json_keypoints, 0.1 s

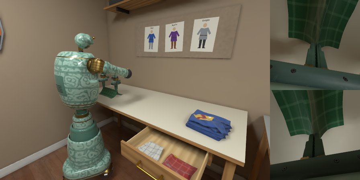R 450 5 878, 0 0 -100, 100 -1 0, 2. L 451 250 880, 0 0 -100, -100 -1 0, 2. Base. Camera -514 -1125 1320, 72 63 -29, 65 -76 -1
{"right": {"points": [450.1, 4.7, 997.9, 439.0, 4.7, 877.9, 460.9, 4.5, 877.9]}, "left": {"points": [450.3, 250.3, 1000.0, 439.8, 249.6, 879.9, 461.6, 249.9, 880.0]}, "base": [0.0, 0.0, 0.000]}

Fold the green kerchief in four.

{"right": {"points": [450.7, 5.4, 1019.6, 439.7, 5.1, 899.6, 460.8, 4.9, 899.6]}, "left": {"points": [450.8, 250.8, 1020.9, 440.5, 250.0, 900.9, 461.2, 250.3, 900.9]}, "base": [0.0, 0.2, 0.000]}
